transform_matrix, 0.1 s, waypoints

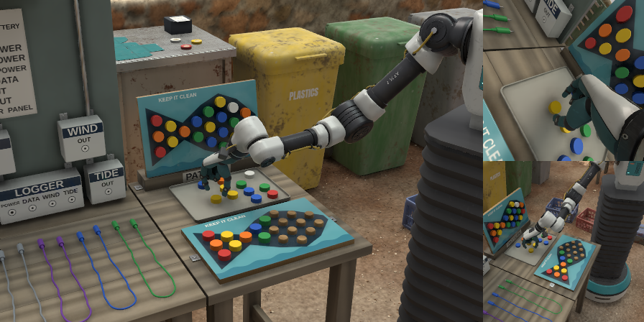R 458 -584 43, 0 0 -100, 19 -98 0, 27, tips 15 18 124, 15 76 125, 7 43 74, -10 41 66, -21 39 60. Base. Camera 1484 490 850, -65 -62 -44, -69 72 1
matrix: 0.982 0.188 -0.001 0.458 0.188 -0.982 -0.004 -0.584 -0.002 0.004 -1.000 0.043; gripper: 0.027; thumb: 0.015 0.018 0.124; index: 0.015 0.076 0.125; middle: 0.007 0.043 0.074; ring: -0.010 0.041 0.066; little: -0.021 0.039 0.060
base: 0.000 0.000 0.000

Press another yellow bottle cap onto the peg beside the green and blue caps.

matrix: 0.982 0.187 0.001 0.458 0.187 -0.982 -0.012 -0.583 -0.001 0.012 -1.000 0.043; thumb: 0.015 0.017 0.124; middle: 0.007 0.043 0.073; ring: -0.010 0.040 0.065; little: -0.021 0.039 0.059
